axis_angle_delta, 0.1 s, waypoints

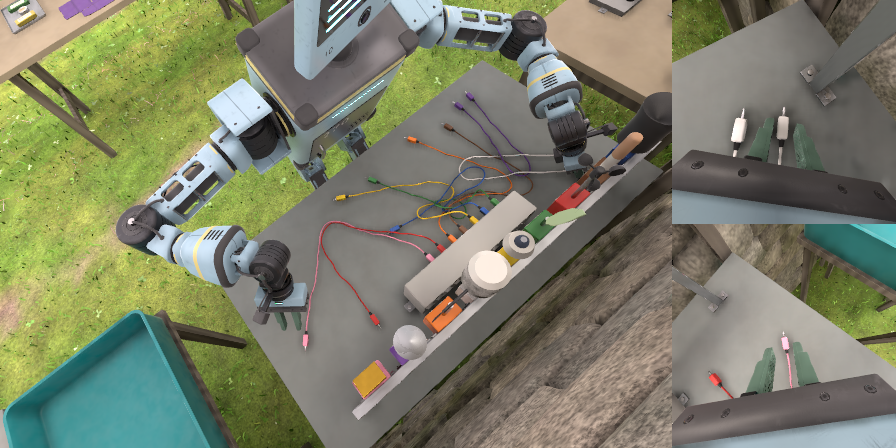R 442 -468 138, 38 -31 -87, -63 -78 0, 26. L 599 442 18, 35 36 -87, 70 -72 -1, 29. Base. Camera 680 -348 972, -40 14 -90, 61 78 -16

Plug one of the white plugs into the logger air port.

right position: 0.0 0.0 0.0; rotation: -0.26 0.20 0.95 0.1
left position: 0.0 0.0 0.1; rotation: -0.18 -0.47 0.87 0.5; gripper: 0.0
base: 0.0 0.0 0.0
